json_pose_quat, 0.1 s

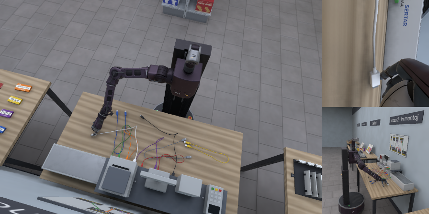R 435 -583 819, 30 -68 -67, 93 35 7, 62, tips 12 -11 103, 12 91 103, 6 36 63, -8 33 56, -18 33 50. Base. Camera 800 -71 2210, -43 -4 -90, -22 97 6
{"arm": {"position": [0.435, -0.583, 0.819], "rotation": [0.352, 0.532, 0.742, -0.206], "gripper": 0.062, "thumb": [0.012, -0.011, 0.103], "index": [0.012, 0.091, 0.103], "middle": [0.006, 0.036, 0.063], "ring": [-0.008, 0.033, 0.056], "little": [-0.018, 0.033, 0.050]}, "base": [0.000, 0.000, 0.000]}

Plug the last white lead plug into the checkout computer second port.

{"arm": {"position": [0.439, -0.582, 0.816], "rotation": [0.351, 0.531, 0.743, -0.208], "gripper": 0.061, "thumb": [0.013, -0.010, 0.104], "index": [0.014, 0.089, 0.104], "middle": [0.006, 0.036, 0.062]}}
